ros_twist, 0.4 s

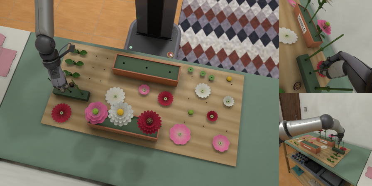R 652 -258 901, 0 1 -100, 92 40 0, 0, tips 13 33 105, 20 42 105, 5 47 105, -8 34 49. Base. Camera 936 134 1859, -31 -8 -95, -22 98 -1

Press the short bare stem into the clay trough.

twist: {linear: {x: -0.023, y: 0.029, z: 0.191}, angular: {x: 0.00, y: -0.01, z: 0.33}}
gripper: {position: 0.000}
thumb: {thumb_x: 0.000, thumb_y: 0.000, thumb_z: 0.000}
index: {index_x: 0.000, index_y: 0.000, index_z: 0.000}
middle: {middle_x: 0.000, middle_y: -0.003, middle_z: -0.001}
ring: {ring_x: 0.000, ring_y: 0.001, ring_z: -0.004}
cmd_vel: {linear: {x: 0.000, y: 0.000}, angular: {z: 0.000}}
